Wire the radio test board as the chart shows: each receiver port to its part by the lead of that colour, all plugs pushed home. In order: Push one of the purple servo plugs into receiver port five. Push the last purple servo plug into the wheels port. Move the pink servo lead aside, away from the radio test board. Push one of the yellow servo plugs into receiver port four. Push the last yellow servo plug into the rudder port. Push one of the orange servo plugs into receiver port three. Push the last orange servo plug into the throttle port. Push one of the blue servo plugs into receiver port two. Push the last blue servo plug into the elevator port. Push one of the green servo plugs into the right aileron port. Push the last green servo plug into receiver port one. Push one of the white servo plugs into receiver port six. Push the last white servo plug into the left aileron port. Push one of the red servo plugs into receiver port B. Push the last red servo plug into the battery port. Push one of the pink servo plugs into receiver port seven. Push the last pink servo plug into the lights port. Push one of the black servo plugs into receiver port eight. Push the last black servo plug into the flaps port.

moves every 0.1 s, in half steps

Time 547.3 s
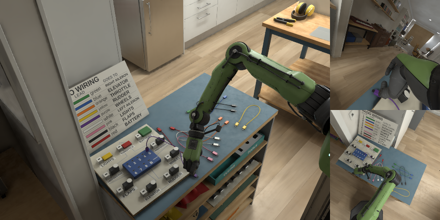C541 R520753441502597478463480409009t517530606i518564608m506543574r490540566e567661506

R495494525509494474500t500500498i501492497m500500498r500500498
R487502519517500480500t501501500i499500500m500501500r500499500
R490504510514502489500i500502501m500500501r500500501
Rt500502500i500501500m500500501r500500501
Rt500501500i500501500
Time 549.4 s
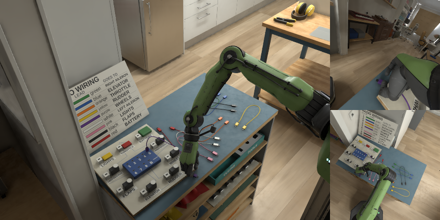C541 R519760444513598486458493410008t518531606i518563607m506543574r490540566e560660500

R509530496509524502500
R506526497511518506500
R504522499514514508500
R502520500516510507500
R500516502514508508500
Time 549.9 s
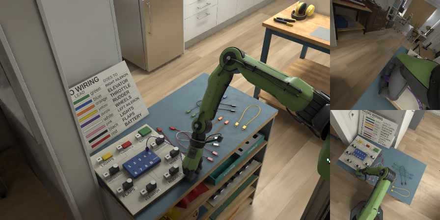C541 R521767444507600496444501417007t519531606i518563607m506543574r490540566e560661499

R498510502509504504500t499499501
Rt498499501
hold
Ri499501502
Rt498501501i499500502
Rt499505500i500497501
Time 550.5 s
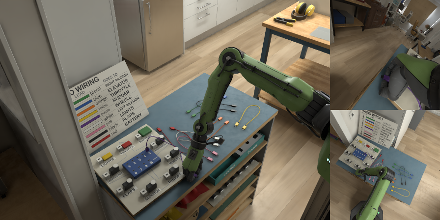C541 R521767444505600499443502418007t518531607i518562607m506543574r490540566e559660498

Ri500496501
R498504502
Ri500496501
R501500504495496497500t499499499i500499500
R501494504491494494500t500502498i501497499m500500497r500500497
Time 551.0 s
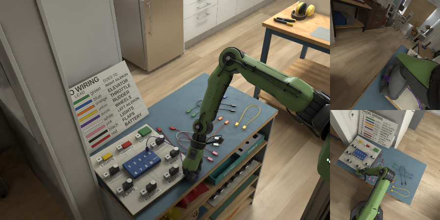C541 R521767444507600497444501417002t518534606i518560608m507543574r490540566e559661498

R498486502486490491500
R496476503483486487500t500503499i501496498m500500497r500500497
R496468503482486483500t499503499m500500497r500500497
R498464500482486483500m500500497r500500497
R500472500488490488500t500501500i500498499m500500497r500500497
